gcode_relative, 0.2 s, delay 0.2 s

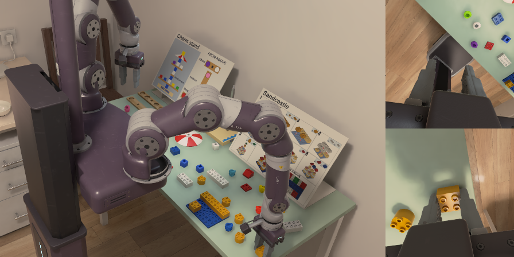R 362 -402 20, -1 0 -100, -5 -100 0, 30. L 275 282 325, 1 0 -100, 57 -82 0, 41. Base. Camera -396 -916 1057, 53 64 -56, 80 -60 7

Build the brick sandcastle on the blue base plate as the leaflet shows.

T1 G91 G1 X0.2 Y-0.5 Z16.9 A0.0 B0.0 C0.0 S0.0
